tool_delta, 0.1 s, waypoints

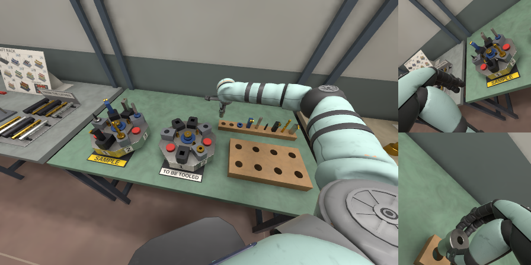R 133 447 570, 0 100 1, 31 -1 95, 27, tips 13 21 104, 21 60 105, 5 60 105. L -391 158 42, 0 100 0, 33 0 -95, 81, tips 13 10 103, 18 -89 104, 3 -90 105. Base. Head -19 44. Camera 1433, 2 74 67, 100 -2 0

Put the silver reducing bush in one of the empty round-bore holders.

R594413450501500501486t501515496i499494499m500493498 L499500500500500500500 B500500500 E498498
